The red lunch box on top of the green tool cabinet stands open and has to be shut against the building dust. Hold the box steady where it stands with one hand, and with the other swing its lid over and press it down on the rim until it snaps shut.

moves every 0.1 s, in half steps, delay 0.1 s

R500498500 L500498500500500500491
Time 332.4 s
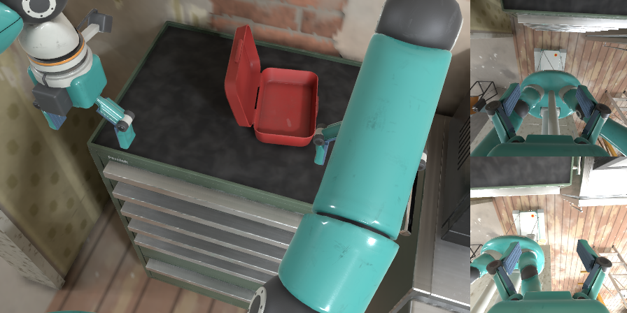C555 R543627331500600500595500468096e515603275 L451626347500600500595500468096e396598312

R500508508504496501500 L505504511501498496500
R502524524511488501500 L512512528503496489477
R505542540515480502500 L517522547506494484500
R506556552519476503500 L522530565507492481465
R508566562521476503500 L525534578507492479500
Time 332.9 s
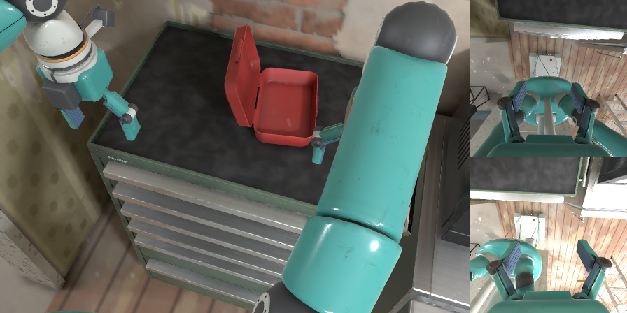C555 R544638341497599512598505483096e516603273 L456632358512599504596489472059e395599315

R510574568521474503500 L527536586506492478473
R513578571522474504500 L527536592508492477500
R513578573524474504500 L525534595508492477471
R513580571523472502500 L527534592508490477500
R513580571523472502500 L527534592508490477470
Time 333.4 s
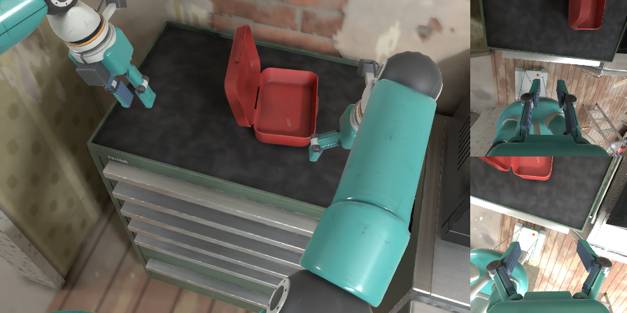C555 R547657358490596528599509507096e521607278 L462641381530595511594473478021e396603324

R513578571524474504500 L527536592508492477500
R511578572524474504500 L527538594510492477500
R509578572525472501500 L531538591510490477500
R505578573525472501500 L532538589508490477500
R501578572524474504500 L535542586508490477500
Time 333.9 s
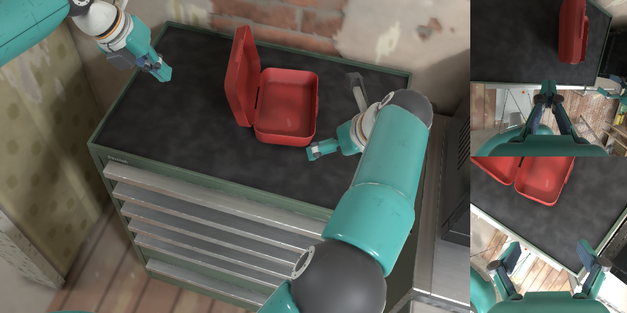C555 R549681380476586544593508536096e528618290 L470653408549585522587454483000e400611336

R497576573524474504500 L539546583508492477500
R492568569523474502500 L540546572508492477500
R485556560521476503500 L538540556509492479500
R483542546519478503500 L533532537507492481500
R484528533517482502500 L527524522506492484500
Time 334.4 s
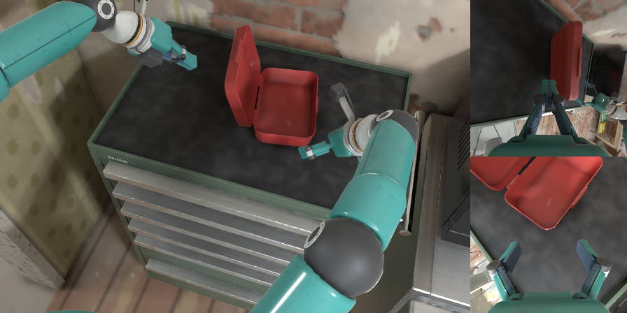C555 R546697395464577552584503555096e534633303 L479664423560574530579441486000e404620346

R489514520513488501500 L518516512505494488500
R493504506506494500500
R498498499 L499496498501500498500
hold
hold
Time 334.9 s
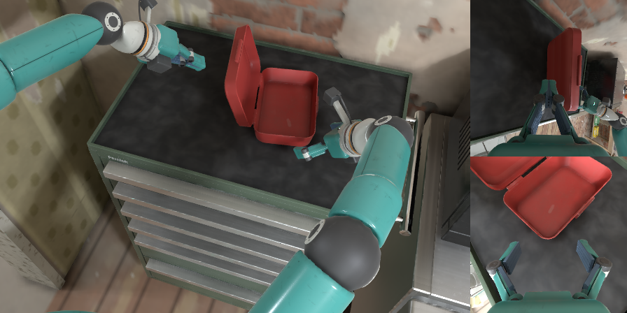C555 R545699398460574554580500560096e534636305 L482666425564570533576437486000e404621346

hold
R499496498
R499494496 L501494496
hold
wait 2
R490508511 L513506503
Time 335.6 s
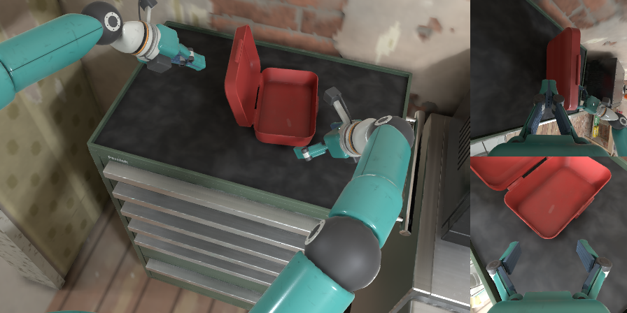C555 R545699397460574554580500560096e534636305 L482666424564570533576437486000e404621346

R481520522 L526514505
R478522527 L536518509
R482514524500500500484 L536518509
R486506516 L534512503
R488502509 L533506499
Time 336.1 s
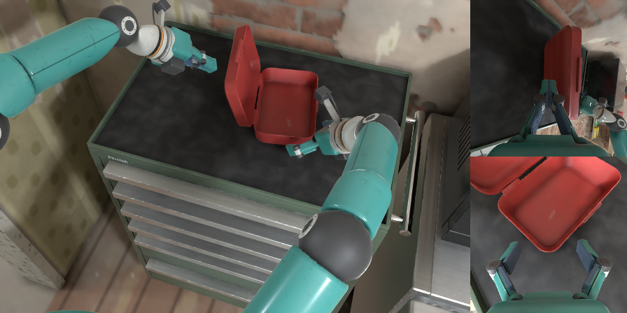C555 R540704403460574554580500560093e533640310 L490671427563570533576437487000e411627349

L534494497
R498498501 L538484494499500498500
L544474488501500496500
L553472482502500491500
R500496500 L568476477501498489500
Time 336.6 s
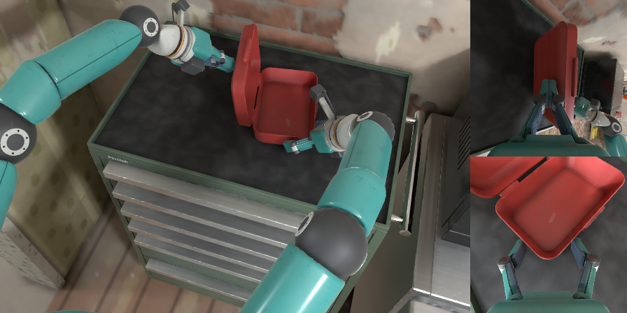C555 R540704404460574554580500560080e532640310 L500668425565568533575435486000e419631349

R498496501 L583484476501498489500
L588500474501498487500
L588514474501498487500
L581524476501498487500
L570532477501498487500
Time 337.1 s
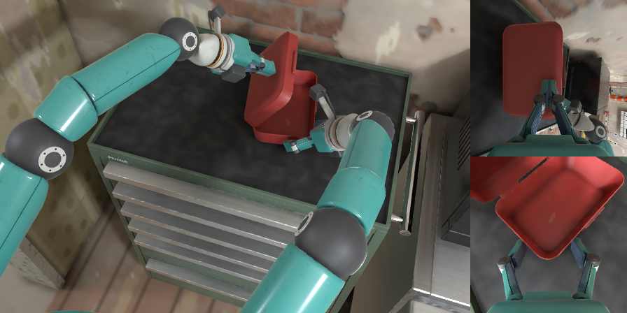C555 R539704404460574554580500560080e532640311 L523668419571561535568428487000e433640347

L559540480501498489500
R498498501 L551542482501498489500
L540540485502500491500
L528538488502500493500
L521530492
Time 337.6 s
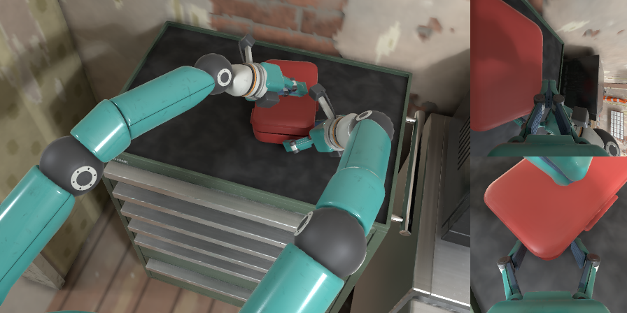C555 R539704405460574554580500560080e532641311 L537680415576554536562422487000e439647346

R498496499 L515520496
R498496501 L510518497
R498496501500500500496 L501518498
L498522499
R498496501 L498532499
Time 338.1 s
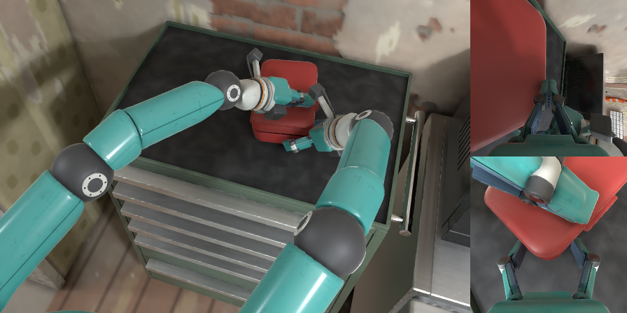C555 R539704405460574554580500560080e532641311 L540685414577553537560421487000e441650346

R498498501 L498538499
L499540498
L499542498
hold
hold
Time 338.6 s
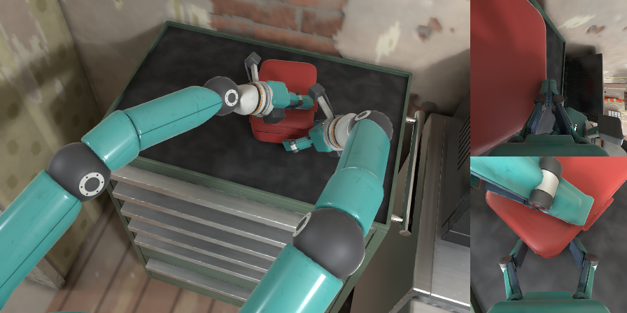C555 R539704405461574554581500559077e532641311 L540687414578550538558420486000e440650346

R501498498500500500519 L499512498
R508496490 L499486498496500507540
R520488474 L499460496497500505540
R529472461 L496438493501500502540
R531454454 L488424487502500499540
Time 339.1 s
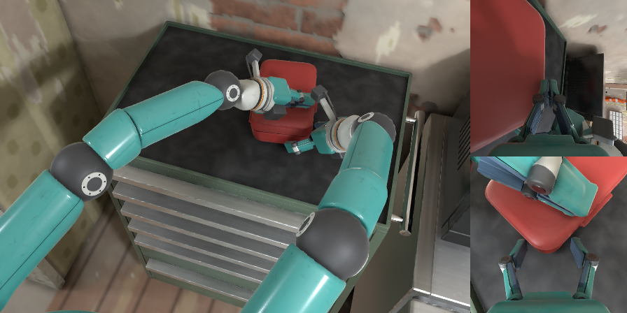C555 R542703401461574554581500559087e534638307 L540682414576553536561421488012e441648345

R529446455 L484422486500500500540
R526446460 L481430484500500500540
R524450465 L481438484500500500540
R519458472 L483448484500500500536
R513464480 L486460487
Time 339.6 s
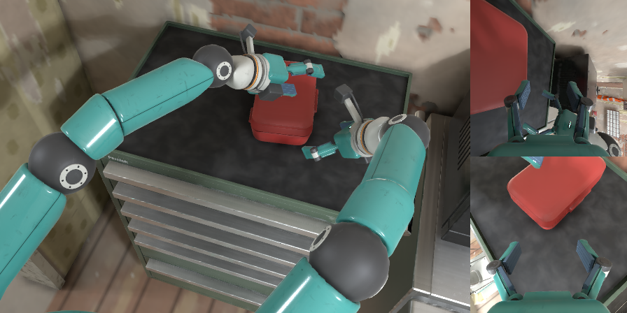C555 R550689390461574554581500559096e535630299 L535663410576553537561421487088e436636342

R508478490 L492478492
hold
hold
hold
hold
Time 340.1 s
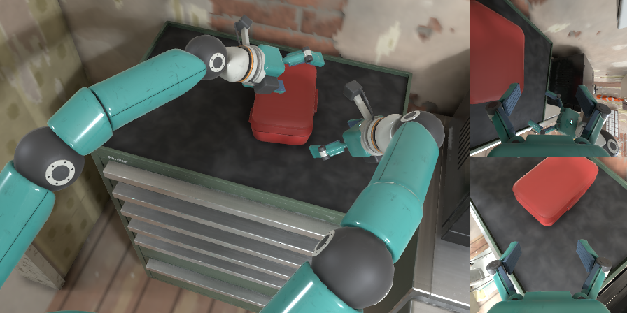C555 R551686389461574554581500559096e535630298 L534661409576553537561421488096e435634341

hold
hold
hold
hold
hold
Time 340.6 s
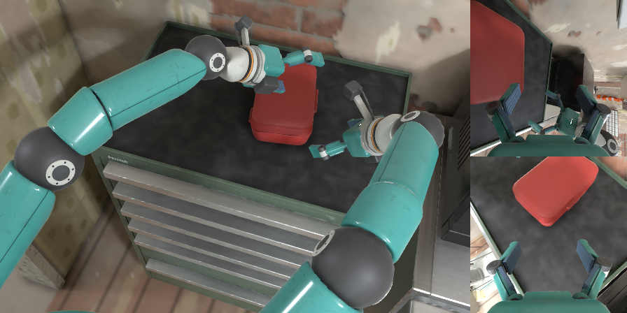C555 R551686389461574554581500559096e535630298 L534661409576553537561421488096e435634341

hold
hold
hold
hold
hold
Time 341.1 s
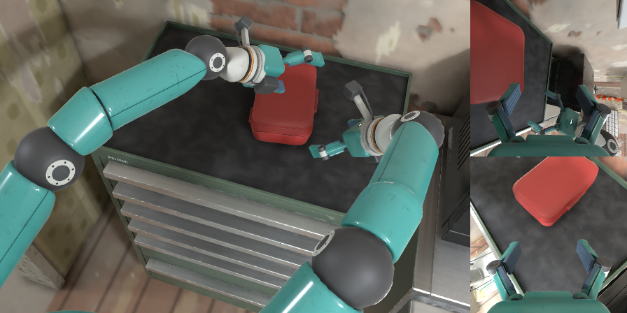C555 R551686389461574554581500559096e535630298 L534661409576553537561421488096e435634341

done
